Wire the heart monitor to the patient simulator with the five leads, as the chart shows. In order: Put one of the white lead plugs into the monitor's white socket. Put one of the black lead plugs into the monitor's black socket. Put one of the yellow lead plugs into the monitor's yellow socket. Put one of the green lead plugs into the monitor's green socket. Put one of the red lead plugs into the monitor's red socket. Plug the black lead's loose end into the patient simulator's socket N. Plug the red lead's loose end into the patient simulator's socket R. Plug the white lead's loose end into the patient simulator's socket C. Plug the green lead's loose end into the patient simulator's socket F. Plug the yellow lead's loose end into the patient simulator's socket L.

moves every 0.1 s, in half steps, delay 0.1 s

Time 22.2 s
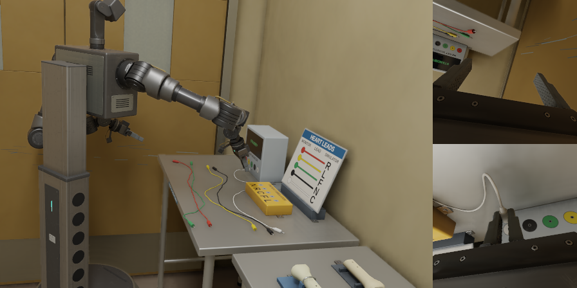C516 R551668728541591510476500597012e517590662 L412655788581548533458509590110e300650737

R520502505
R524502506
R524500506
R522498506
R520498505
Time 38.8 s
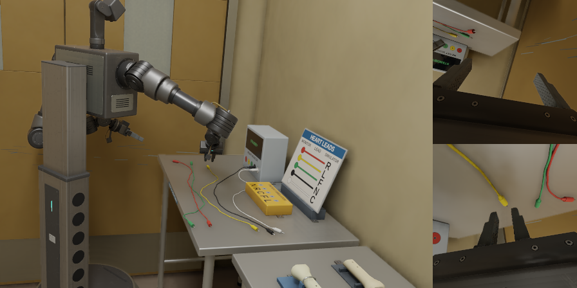C516 R505669756494579561400500490024e512597653 L412655788581548533458509590110e300649737

R500550531500480500500
R501542527500482500500
R501530518500488500500
R501518510
R501508504499500498500
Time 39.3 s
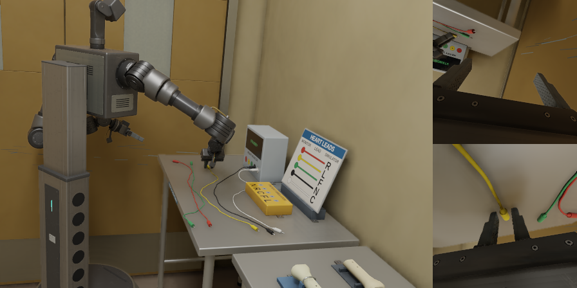C516 R505679762486579560403500477024e512603661 L412655788581548533458509590110e300649737

R501504502499502498476
hold
hold
hold
R502504501500500500500
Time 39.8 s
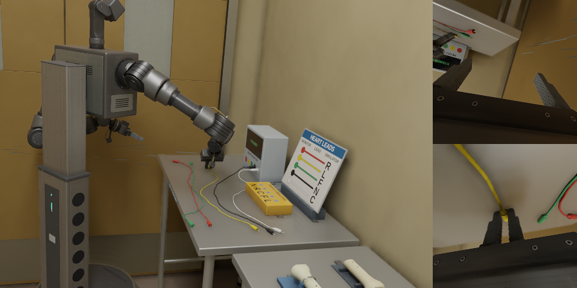C516 R505679762487579560402500478012e511604662 L412655788581548533458509590110e300649737

hold
hold
R502494499500502500500
R503480497500506500500
R505462497500514500500e508478485
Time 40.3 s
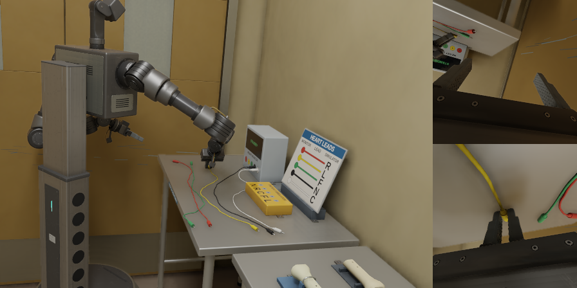C516 R505678762487579560402500479012e511604662 L412655788581548533458509590110e300649737

R508452492500524500500e509474481
R514450492500532500500
R523456492500534500500
R528472495500536500500
R531490498500536500500
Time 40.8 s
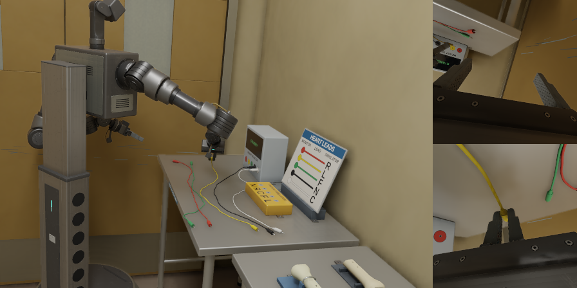C516 R510666760505579561400500508012e513598656 L412655788581548533458509590110e300650737

R531500500500538500500
R531502500500538500500
R531502498499536498500
R531502498499536498500
R531502500500538500500
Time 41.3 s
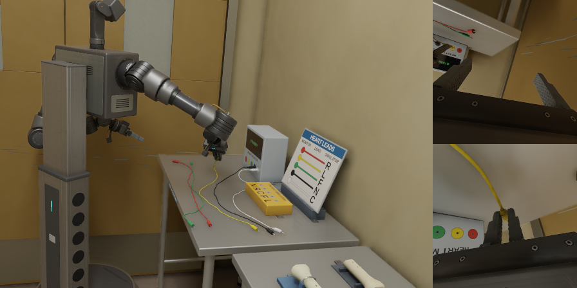C516 R519667759526579555409501542012e512600658 L412655788581548533458509590110e300650737

R531502500500538500500
R531502500499536498500
R531502500500536500500
R531502498500536500500
R531502498500538500500e500508539
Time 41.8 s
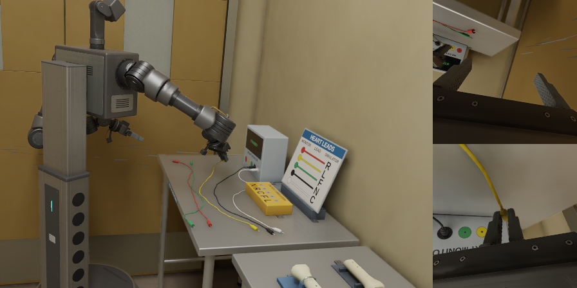C516 R527667759542579545427500568012e512603664 L412655788581548533458509590110e300650737

R531502498499538498500
R533502499499536498500
R533502501500536500500
R538500502500536500500
R540500502498536501500
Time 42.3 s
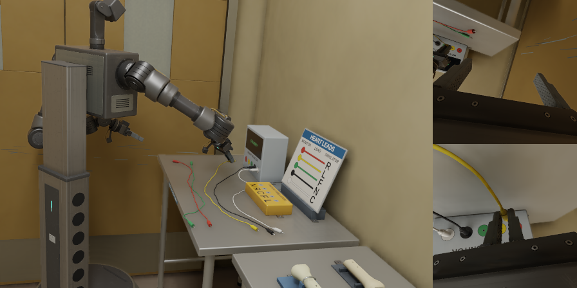C516 R536668759555579528454500589012e511607674 L412655788581548533458509590110e300650737

R538502504498534501500
R526502505500526500500
R516500504499514498500
R508498500499506498500
hold
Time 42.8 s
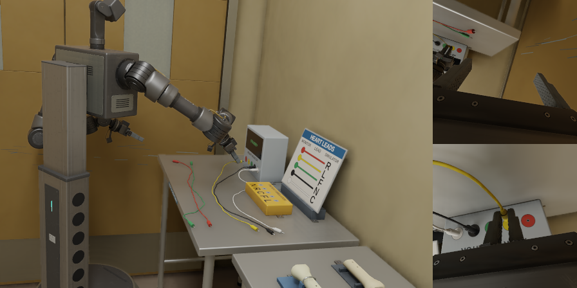C516 R543668760560579514476501597012e509610686 L412655788581548533458509590110e300650737

hold
hold
R507502504501500502500
R516502506
R522500506
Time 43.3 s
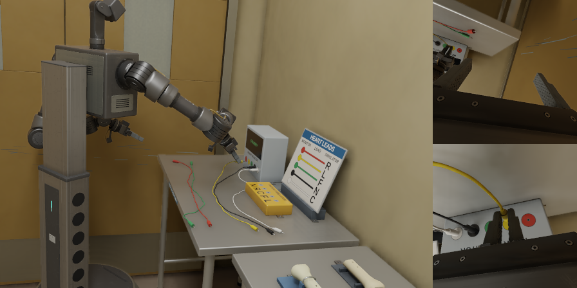C516 R544668760559579514476500597012e509610686 L412655788581548533458509590110e300650737

R522498506
R522498506
R522498506
R522500504501500498500
R522500506
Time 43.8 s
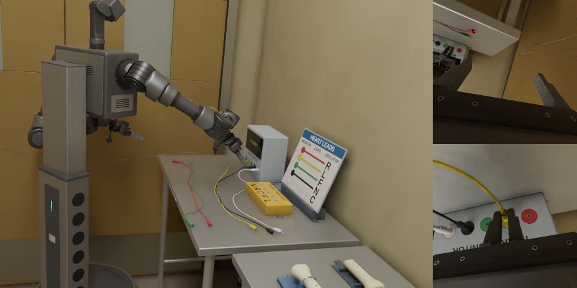C516 R550668762559579514476500597012e510608687 L412655788581548533458509590110e300650737

R527500507
R533500508503500495500
R542500511504500491500
R542500511
R536500509
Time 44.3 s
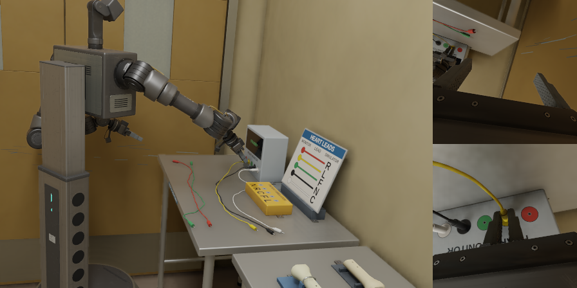C516 R553668762560579515475501597012e511606687 L411654787582547533458509591110e300650737

R526500505503502495500e505490497
R511500501501502498500e505492495
R499500498502502499500
R498500499
hold
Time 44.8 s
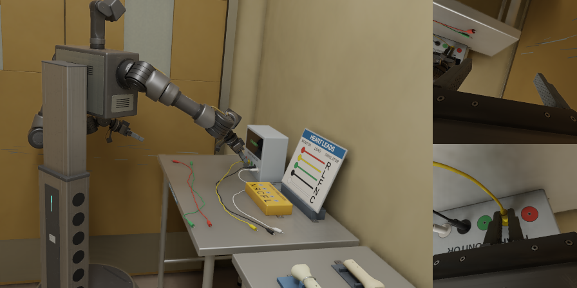C516 R553668762559579515476500597012e511606687 L413655788581548533458509590110e300649737

R498500499500500500500
hold
hold
R498500499500500500512
hold
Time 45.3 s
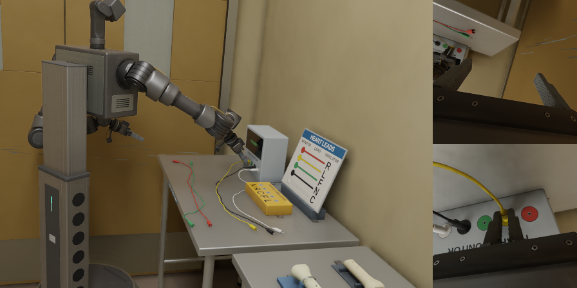C516 R553668762559579515476500597012e511606687 L412655788581548533458509590110e300649737

hold
hold
R498498501
R489494499
R481486497500496500500
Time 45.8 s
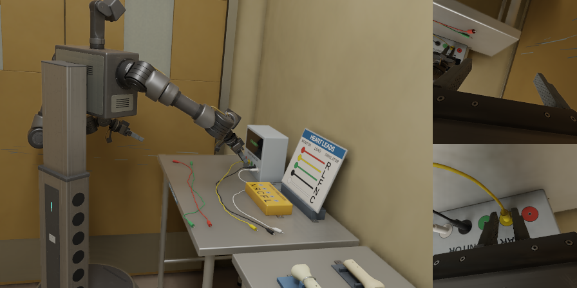C516 R552668762559579515476500597024e511606687 L412655788581548533458509590110e300649737

R465478493500486500500
R450472491500476500500
R434474493500468500500
R431480496500466500500
R430488502500464500500
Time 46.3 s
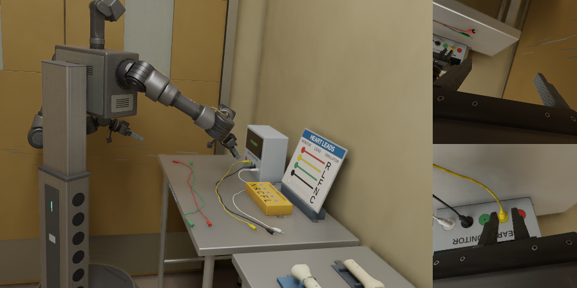C516 R539662760555579526457500590024e512606681 L412655788581548533458509591110e300649737

R433498506498462501500
R435502505500462500500
R437502505501464502500
R437502505501464502500
R436502507500462500500e501494473
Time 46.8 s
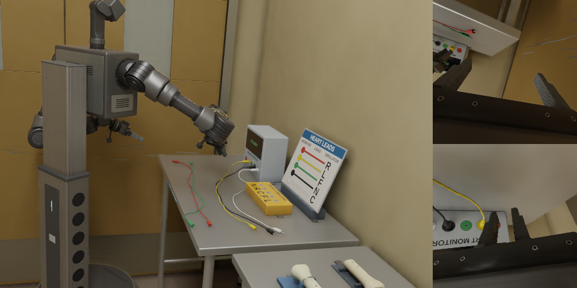C516 R521661762543579543429500571024e511606671 L412655788581548533458509590110e300649737

R438502506500462500500
R437500505500464500500
R435502505500464500500
R437502505500462500500
R438502506501462502500
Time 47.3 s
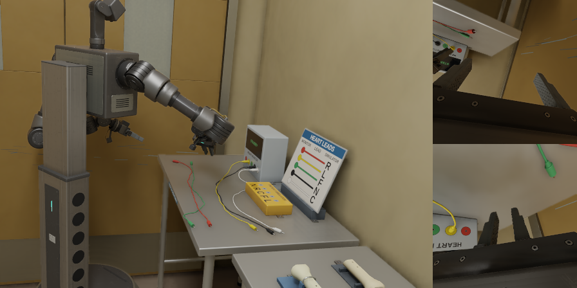C516 R504662763526579555409500542024e511606666 L412655788581548533458509590110e300649737

R438502506502464501500
R439506506502464499500
R443510503500464500500
R451516503501464502500
R462522504501466502500
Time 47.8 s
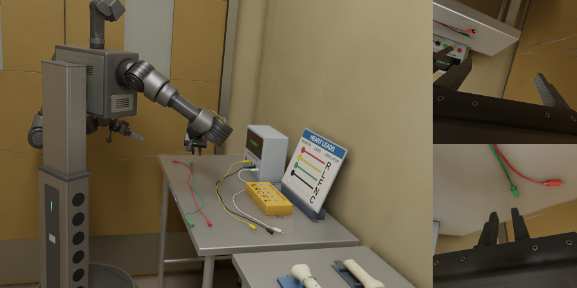C516 R486664765503579561400500505024e509608663 L412655788581548533458509590110e300649737

R478520504500476500500
R492514500500486500500
R498506499
hold
hold
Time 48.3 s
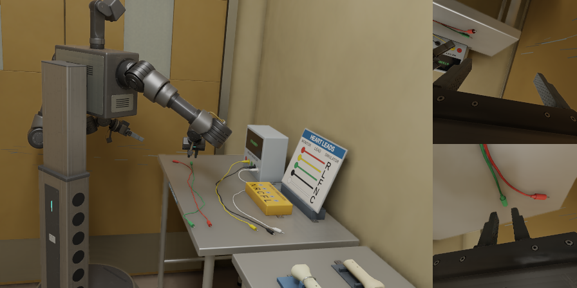C516 R483667765495579562400500493024e508609663 L412655788581548533458509590110e300649737

hold
R500524516498500499500
R500548531
R497552534
R500544529498500499500
R499530519
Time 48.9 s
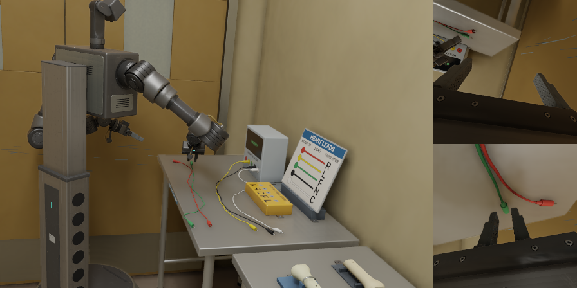C516 R483676771496580560400500493024e505616669 L412655788581548533458509590110e300649737

R499518511
hold
hold
hold
R501504502500500500476
hold
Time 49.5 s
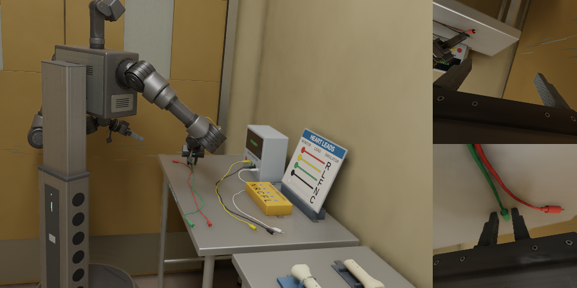C516 R483679773496580560400500493024e504617670 L412655788581548533458509590110e300649737

hold
hold
R502504501
hold
hold
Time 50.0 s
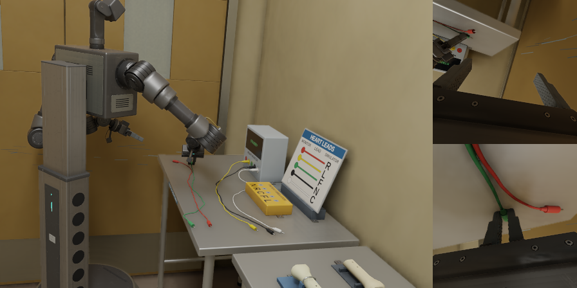C516 R483679773496580560400500492012e504617670 L412655788581548533458509590110e300649737

R502492499
R503480497500504500500
R510462491500514500500
R517452485500524500500
R528450482500532500500e519474493
R542458478500536500500
